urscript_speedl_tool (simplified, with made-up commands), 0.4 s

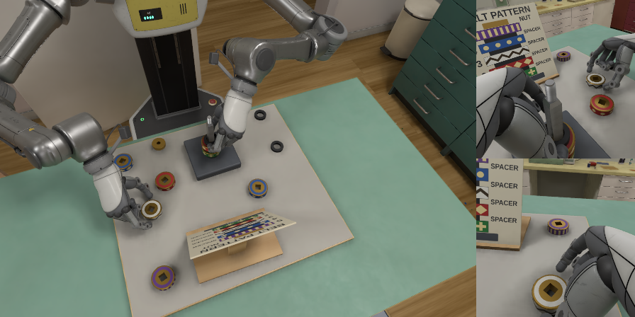R -195 710 300, 50 87 4, 9 0 -100, 40, tips 13 12 130, 16 90 131, 7 47 80, -11 43 71. L -53 648 462, -50 87 -4, -8 0 100, 21, tips 15 -21 122, 18 -71 124, 7 -47 72, -11 -44 65. Base. Camera 1561, 2 84 53, 100 -3 0

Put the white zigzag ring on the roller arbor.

right: speedl(in_tool([0.001, -0.002, 0.028, 0.01, 0.00, 0.00]), a=5)
right: rq_move(181)
right: set_thumb([0.003, 0.011, -0.011])
right: set_index([0.000, -0.016, -0.014])
right: set_middle([0.000, 0.000, 0.000])
right: set_ring([0.000, 0.000, 0.000])
left: speedl(in_tool([0.004, 0.002, -0.026, 0.00, 0.00, 0.00]), a=5)
left: rq_move(181)
left: set_thumb([-0.005, 0.018, 0.008])
left: set_index([-0.004, -0.021, 0.001])
left: set_middle([0.000, 0.000, 0.005])
left: set_ring([0.000, 0.001, 0.004])
set_base([0.000, 0.000, 0.000])
